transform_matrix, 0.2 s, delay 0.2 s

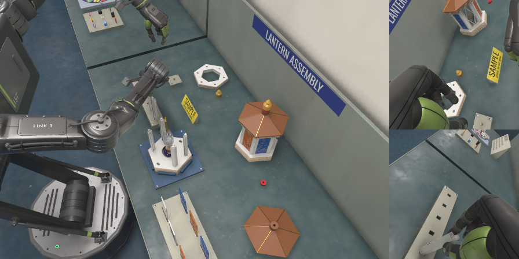R 449 170 900, -1 4 -100, -31 95 4, 0, tips 15 36 125, 16 58 126, 6 44 74, -10 41 66, -21 39 59. L 500 340 1011, 0 0 -100, -87 50 0, 12, tips 15 -27 125, 15 -66 125, 6 -43 74, -10 -40 66, -22 -39 59. Base. Camera 547 -664 1731, 6 60 -80, 100 -10 0
right matrix: -0.951 -0.309 -0.012 0.449 -0.309 0.950 0.041 0.170 -0.001 0.043 -0.999 0.900; gripper: 0.000; thumb: 0.015 0.036 0.125; index: 0.016 0.058 0.126; middle: 0.006 0.044 0.074; ring: -0.010 0.041 0.066; little: -0.021 0.039 0.059
left matrix: -0.500 -0.866 0.004 0.500 -0.866 0.500 0.000 0.340 -0.002 -0.004 -1.000 1.011; gripper: 0.012; thumb: 0.015 -0.027 0.125; index: 0.015 -0.066 0.125; middle: 0.006 -0.043 0.074; ring: -0.010 -0.040 0.066; little: -0.022 -0.039 0.059
base: 0.000 0.000 0.000

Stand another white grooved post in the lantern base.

right matrix: -0.951 -0.309 -0.012 0.449 -0.309 0.950 0.041 0.170 -0.001 0.042 -0.999 0.913; thumb: 0.017 0.053 0.118; index: 0.019 0.041 0.119; middle: 0.006 0.044 0.069; ring: -0.010 0.040 0.061; little: -0.020 0.040 0.055
left matrix: -0.500 -0.866 0.004 0.500 -0.866 0.500 0.000 0.340 -0.002 -0.003 -1.000 1.011; thumb: 0.016 -0.028 0.125; index: 0.015 -0.067 0.125; middle: 0.006 -0.043 0.075; little: -0.021 -0.039 0.059
